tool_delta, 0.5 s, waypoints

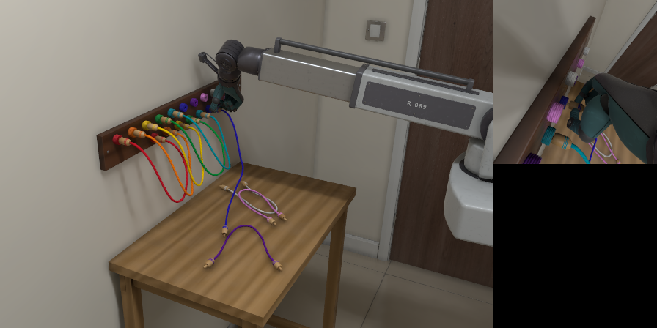R -90 517 1507, -45 89 -2, 47 26 84, 0, tips 16 37 104, 19 59 102, 7 32 70, -8 29 64, -17 31 56. Base. Camera 784, 0 42 91, 100 -1 0

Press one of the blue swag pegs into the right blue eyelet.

R511499506499500499501t507529473i507472474m500500500r500500499l500500500 B500500500
